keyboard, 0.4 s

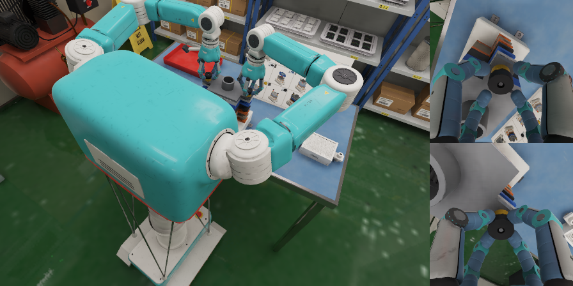R 170 612 732, 0 100 0, 85 0 -52, 23, tips 0 -19 122, 18 0 122, 0 18 122, -18 0 122. L 14 607 815, 0 100 -1, -74 0 67, 40, tips 0 27 123, 26 0 123, 0 -27 123, -26 0 123. Base. Camera 836, 5 79 61, 100 -6 0

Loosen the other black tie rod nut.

R> q47 x15 thumb 0 -4 2 index 6 -1 4 middle 0 7 4 ring -6 -1 4 L> e47 x1
